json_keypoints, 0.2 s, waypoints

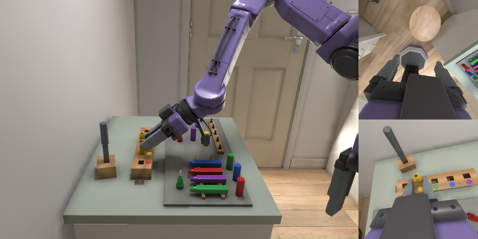R 524 -517 69, 64 -42 -64, -55 -83 0, 26. L 475 -7 165, 0 0 -100, 0 -100 0, 94. Camera 834 57 421, -54 -74 -40, -82 58 3
{"right": {"points": [446.7, -466.0, 145.9, 536.2, -497.9, 69.2, 510.9, -535.9, 69.0]}, "left": {"points": [475.0, -7.1, 285.3, 475.1, -64.1, 165.3, 475.0, 49.9, 165.3]}}

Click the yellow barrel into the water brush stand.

{"right": {"points": [446.6, -465.6, 145.9, 537.9, -494.8, 69.1, 509.3, -538.0, 69.0]}, "left": {"points": [474.9, -6.9, 285.0, 474.9, -63.9, 165.0, 474.9, 50.1, 165.0]}}
